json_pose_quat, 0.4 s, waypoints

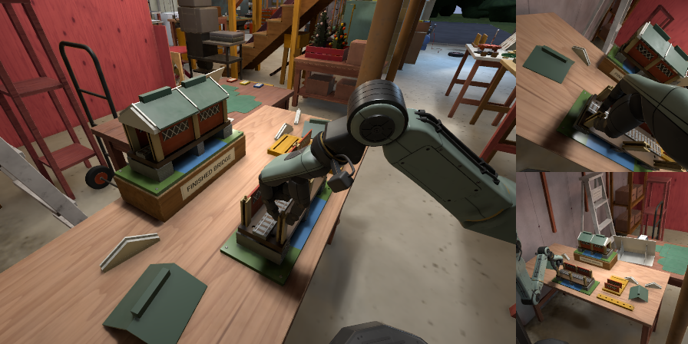R 250 415 145, -5 -4 -100, 66 75 -7, 2, tips 19 41 148, 21 69 150, 8 54 76, -13 51 68. Base. Camera -82 532 508, 79 -15 -59, -17 -98 2
{"arm": {"position": [0.250, 0.415, 0.145], "rotation": [0.017, -0.352, -0.935, 0.029], "gripper": 0.002, "thumb": [0.019, 0.041, 0.148], "index": [0.021, 0.069, 0.150], "middle": [0.008, 0.054, 0.076], "ring": [-0.013, 0.051, 0.068]}, "base": [0.000, 0.000, 0.000]}

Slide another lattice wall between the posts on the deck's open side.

{"arm": {"position": [0.249, 0.414, 0.144], "rotation": [0.017, -0.351, -0.935, 0.035], "gripper": 0.005, "thumb": [0.019, 0.038, 0.149], "index": [0.021, 0.071, 0.150]}}
